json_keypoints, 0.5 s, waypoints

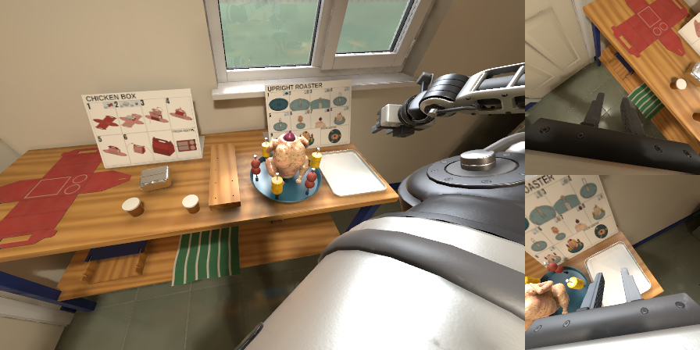R 245 -650 256, 46 -49 -74, -73 -68 0, 30. L 466 371 284, 50 7 -86, 14 -99 0, 30. Base. Head -40 45. Camera 102 -52 551, 54 -45 -71, -64 -77 0
{"right": {"points": [190.3, -591.3, 344.8, 263.5, -632.7, 255.6, 226.8, -667.0, 255.6]}, "left": {"points": [405.8, 362.5, 387.7, 469.1, 346.0, 284.0, 462.1, 395.7, 284.0]}, "base": [0.0, 0.0, 0.000], "head": [-0.695, 0.785]}

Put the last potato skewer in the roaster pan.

{"done": true}
